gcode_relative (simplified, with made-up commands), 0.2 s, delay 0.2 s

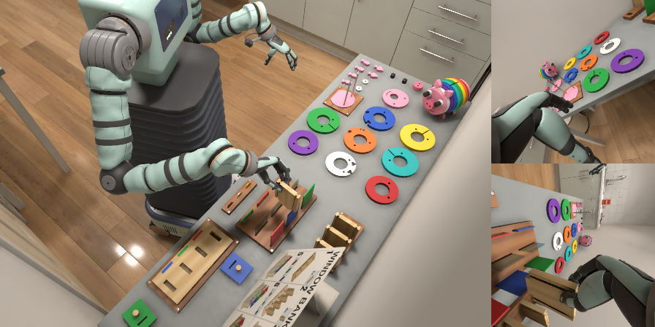R 466 -310 195, 64 -27 -72, 39 92 0, 8, tips 13 28 105, 17 48 105, 3 48 106. L 342 216 139, 0 0 -100, -100 0 0, 81, tips 13 10 103, 18 -89 104, 3 -90 105. Base. Camera 535 -814 1023, -18 54 -82, 96 28 -3

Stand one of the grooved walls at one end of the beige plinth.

T1 G91 G1 X-40.1 Y-24.3 Z-10.0 A0.0 B0.0 C0.0 S0.0
T2 G91 G1 X-0.4 Y-0.3 Z0.2
